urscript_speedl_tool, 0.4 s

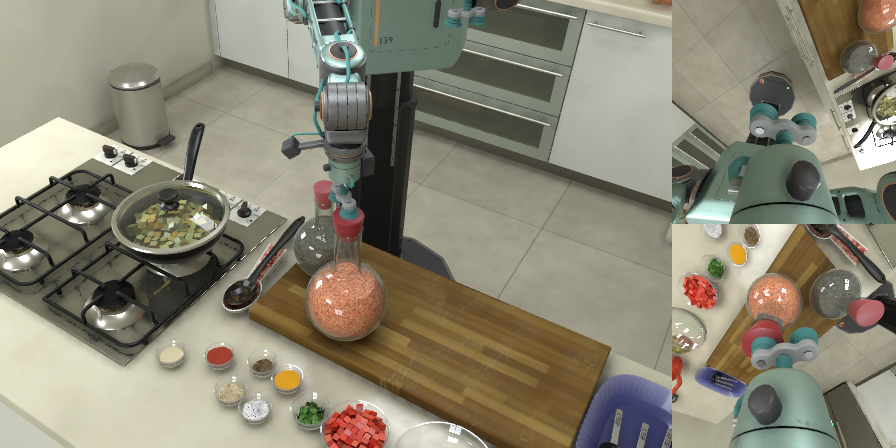R 21 701 898, 0 100 0, -38 0 93, 40. L 245 507 1199, 0 100 0, -98 0 -21, 40. Camera 999, 1 64 77, 100 -1 0

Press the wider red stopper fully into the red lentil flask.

speedl(in_tool([-0.008, 0.030, -0.106, 0.00, 0.00, 0.00]), a=5) # right
rq_move(0) # right
speedl(in_tool([0.000, 0.000, 0.000, 0.00, 0.00, 0.00]), a=5) # left
rq_move(0) # left
